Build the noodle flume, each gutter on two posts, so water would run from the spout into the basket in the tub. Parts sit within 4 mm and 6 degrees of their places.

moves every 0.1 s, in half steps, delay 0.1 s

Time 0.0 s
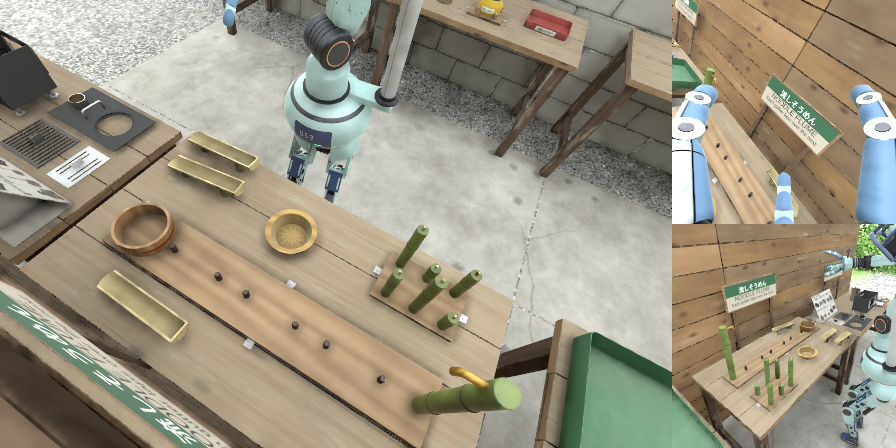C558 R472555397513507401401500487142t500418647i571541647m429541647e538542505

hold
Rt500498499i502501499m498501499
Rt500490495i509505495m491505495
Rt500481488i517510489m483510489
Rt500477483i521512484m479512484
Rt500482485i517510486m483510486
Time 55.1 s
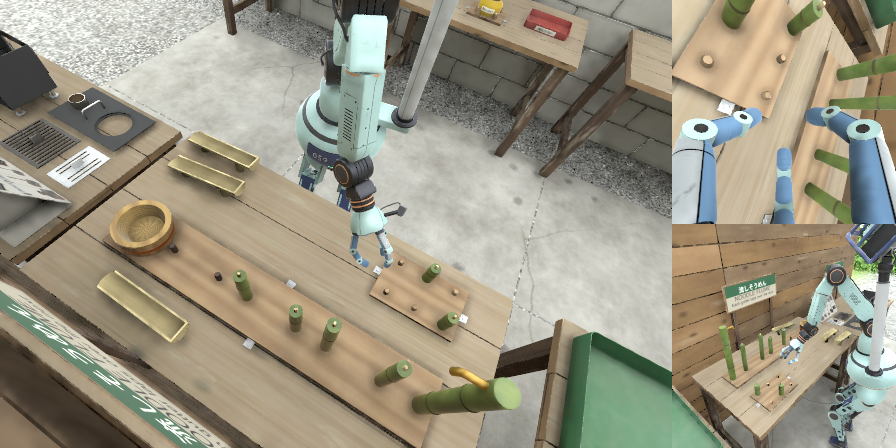C558 R553687344538574444450466420054t500465647i530518647m470517646e520559408

R599514510503474501500
R601514509503476501500
R599514510503476501500
R592512510501476502500
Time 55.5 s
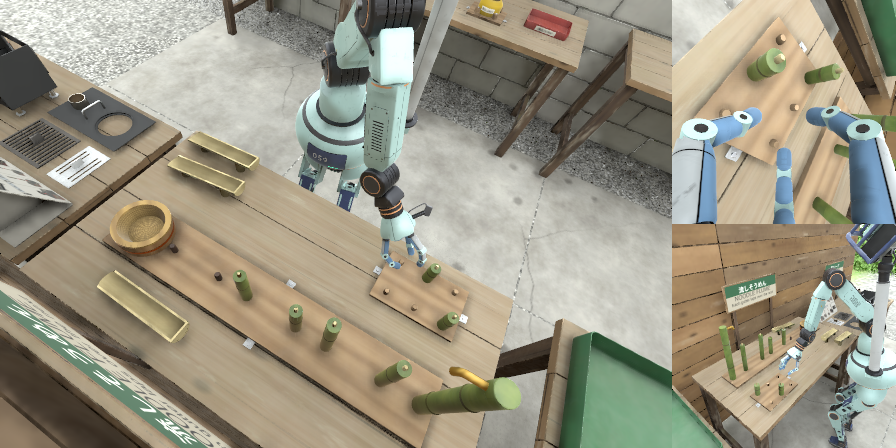C558 R575690347547575454466467412054t500465647i530518647m470517646e530562405

R572510508500482500500
R551506507502488499500
R525504503502492499500
hold
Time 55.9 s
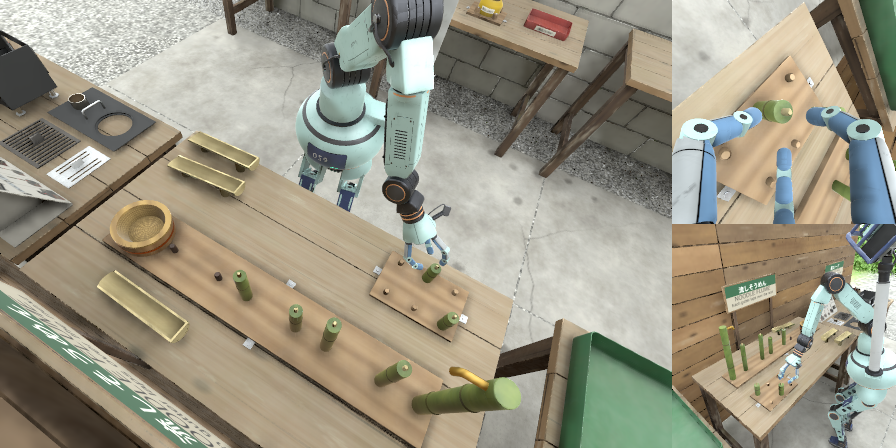C558 R589692349552576461477468408054t500465647i530518647m470517646e538565403

R500500500
hold
R502502499
R512516493
R521532485t500506500i495497500m505497500
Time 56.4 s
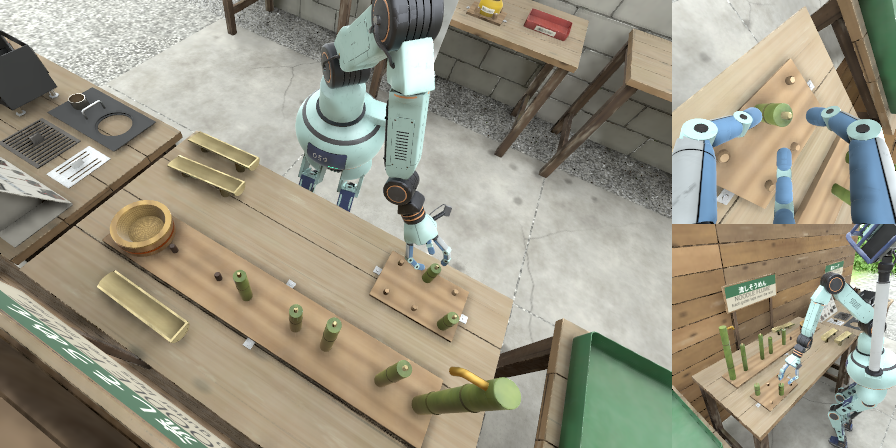C558 R590692349552576461478468408054t500465647i530518647m470517646e538566403

R525538483t500512500i490494500m510494500
R521532485t500512500i489494500m510494500
R514518492t500512500i489494500m510494500
Rt500502499i497498499m502499499
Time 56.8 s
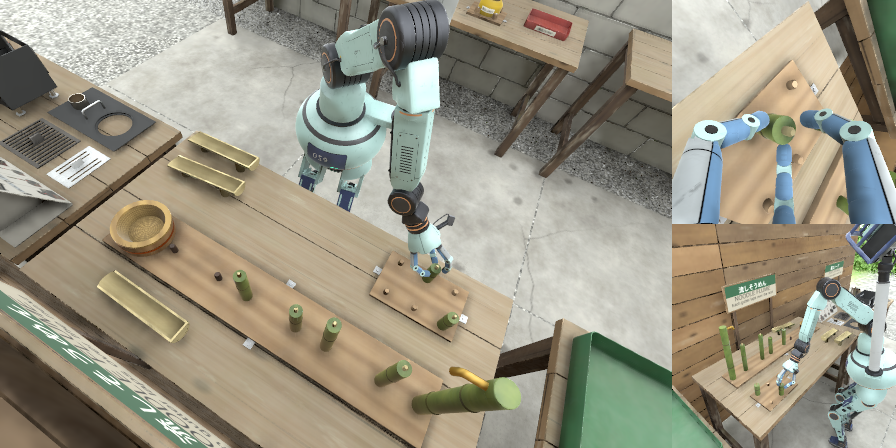C558 R594699346552576461478468408039t500473647i524514647m476514647e542572398

R500500500t500505497i494496496m507495496
Rt500509495i490494493m513490492
Rt500512495i488493493m515489492
Rt500509496i492496496m511491494
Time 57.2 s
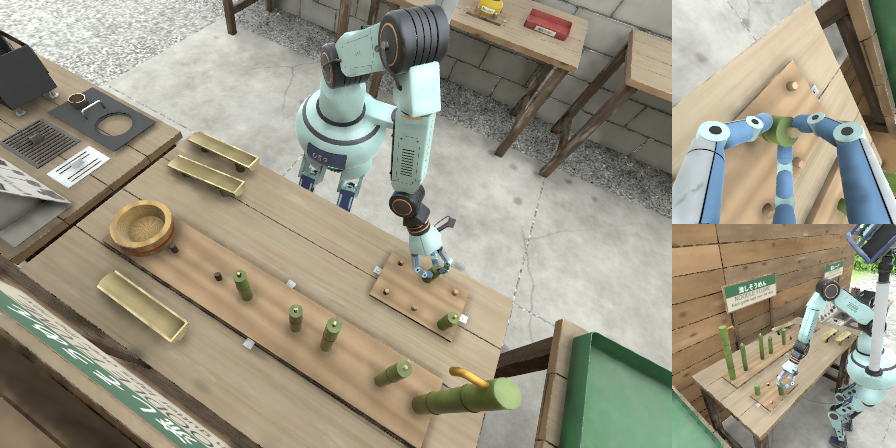C558 R595700345552576461478468408027t500478646i517509645m480513646e543573398

Rt500507497i495497498m509493496
hold
hold
R497476499m508492496
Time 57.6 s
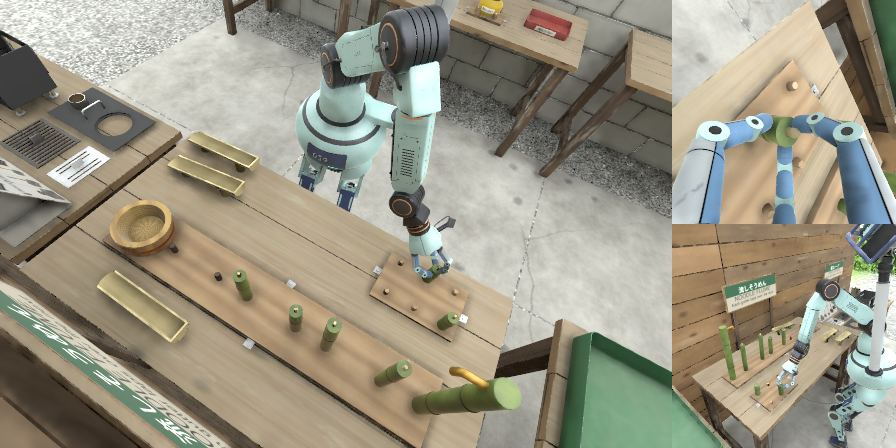C558 R595700345552576461478468408026t500478646i516509644m481512646e543573398

R488454500500502500500
R457460502500510500500
R423478504500518500500
R403490505500522500500
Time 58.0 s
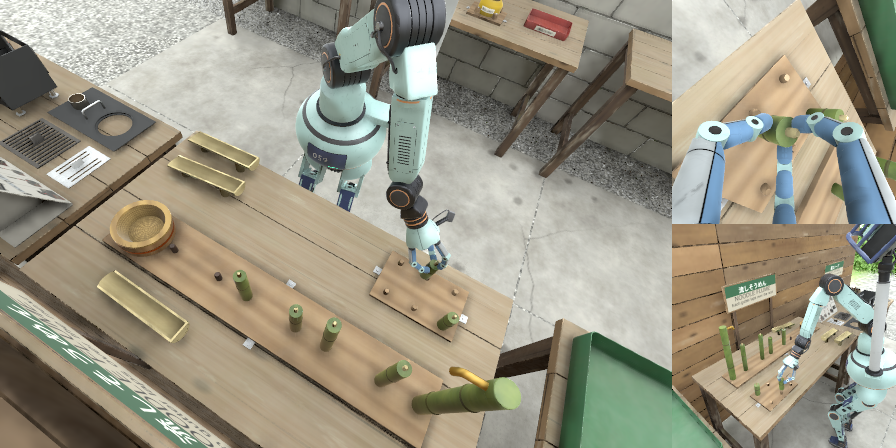C558 R589693345550576458473468409026t500478646i516509644m481512646e539567402

R394494503500524500500
R393496504500526500500t500508497m509491495
R391496505498526501500i495498498m508491495
R391498505499526503500t500509496i494497497m510490494
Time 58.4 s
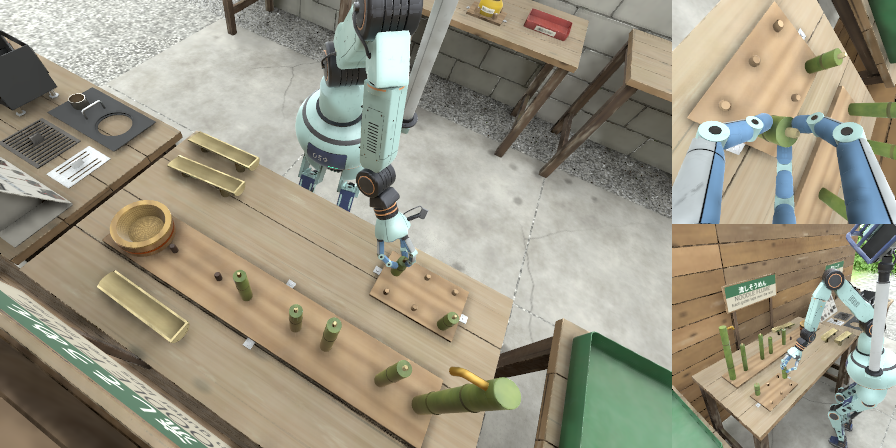C558 R565692346542575450457468416026t500478646i516509644m480512646e529563404

R394498505501526502500t500508497i495497498m509491495
R394496505500526500500t500510496i493496497m511490494
R393496504500526500500t500511495i492496496m512489493
R393496504501524502500t500508497i496498498m508491496
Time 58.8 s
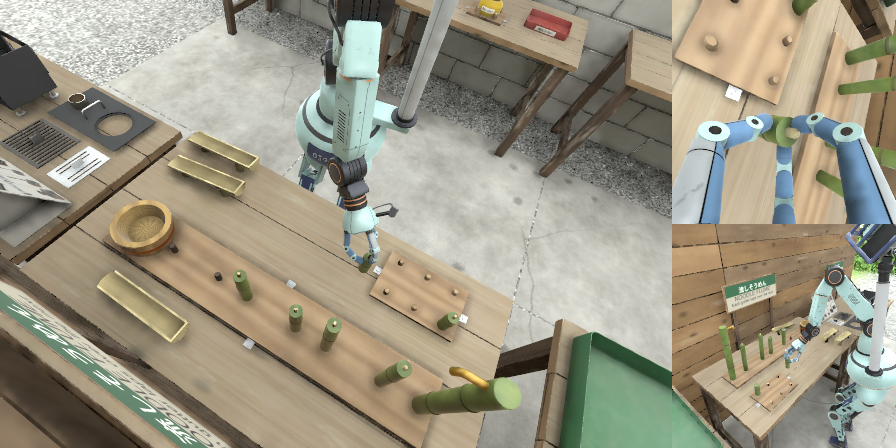C558 R542691347532575442442468425026t500478646i516509644m480512646e519561406

R391496505501524502500t500509497i494497498m510490495
R394498505500526500500t500510496i493496497m512489494
R393496504500526500500t500512495i491495496m513488493
R391496505501526502500
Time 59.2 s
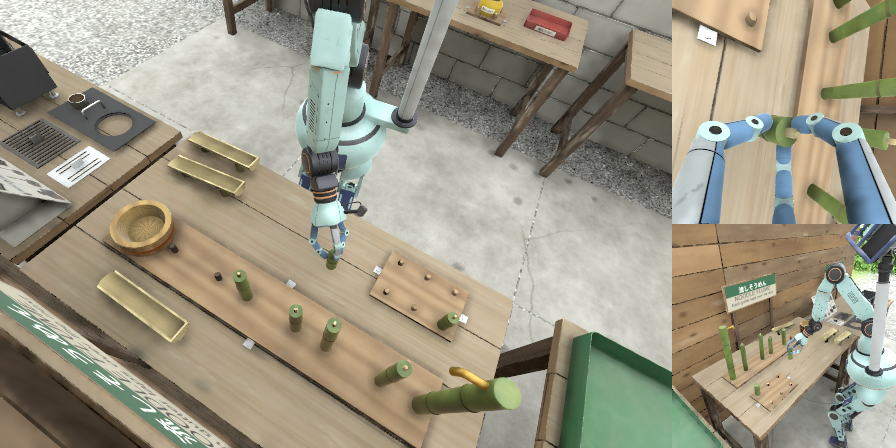C558 R518690348521575438429468438026t500478646i515509644m480511646e508559409

R394496503501526502500t500511495i493496496m512490493
R393496504500526500500t500512495i492495496m513489493
R393496504500526500500m513489492
R393496504499526503500
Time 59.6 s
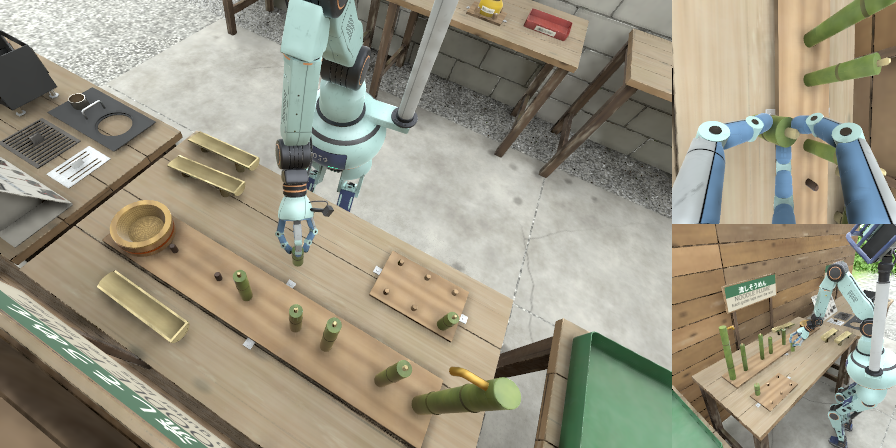C558 R494690348509576435418468452026t500478646i515509644m480511646e499559412

R393496504499526503500
R391496505500526500500
R394496505500524500500t500511496i494496497m511489494
R395496504501524502500t500509496i495497498m510490495
